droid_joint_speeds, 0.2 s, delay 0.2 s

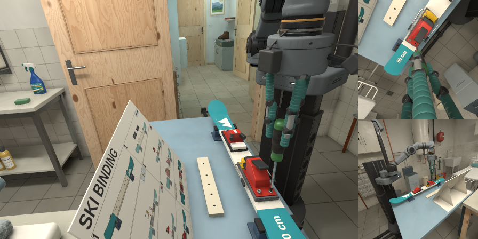R joints 7 -48 51 43 -32 104 51, 577 292 237, -1 0 -100, -68 -73 0, 31. Torso joints 843. Base. Camera 960 476 471, -49 -75 -45, -81 58 -7

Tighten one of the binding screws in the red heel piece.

[0.03, -0.02, 0.02, -0.03, 0.03, 0.01, 0.41, 0.88, 0.000, 0.000, 0.000, 0.00]
